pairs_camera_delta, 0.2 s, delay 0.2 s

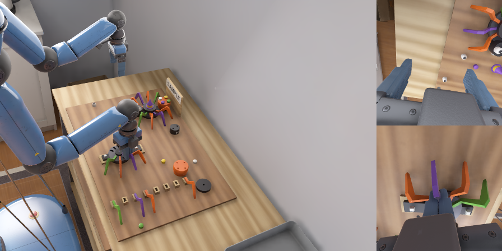R -230 111 1408, -11 73 67, -73 40 -55, 6. L -312 -260 1640, -12 73 67, 45 64 -62, 94. Camera 1119, 12 -73 -67

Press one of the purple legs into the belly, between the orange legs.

R: position x=-1 y=+2 z=+2 rotation rx=+0.2 ry=+0.1 rz=+0.0 grip=-6 | L: position x=+0 y=+0 z=+0
